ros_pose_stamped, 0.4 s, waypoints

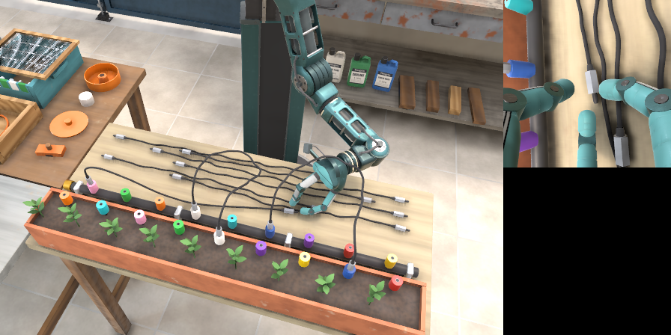R 462 48 35, 35 -68 -65, -29 58 -76, 29, tips 0 -23 153, 19 11 152, -20 11 153. Base. Camera 1106 -78 982, -63 0 -78, 0 100 0
pose: {position: {x: 0.4619, y: 0.0476, z: 0.0350}, orientation: {x: -0.211, y: 0.883, z: -0.408, w: 0.100}}
gripper: {position: 0.0287}
thumb: {thumb_x: 0.0000, thumb_y: -0.0229, thumb_z: 0.1528}
index: {index_x: 0.0192, index_y: 0.0111, index_z: 0.1521}
middle: {middle_x: -0.0197, middle_y: 0.0114, middle_z: 0.1526}
base: {forward: 0.0000, left: 0.0000, turn_left: 0.000}

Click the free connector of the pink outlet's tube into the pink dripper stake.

pose: {position: {x: 0.4719, y: 0.0361, z: 0.0227}, orientation: {x: -0.202, y: 0.885, z: -0.408, w: 0.094}}
gripper: {position: 0.0289}
thumb: {thumb_x: 0.0000, thumb_y: -0.0230, thumb_z: 0.1528}
index: {index_x: 0.0195, index_y: 0.0111, index_z: 0.1522}
middle: {middle_x: -0.0193, middle_y: 0.0110, middle_z: 0.1524}
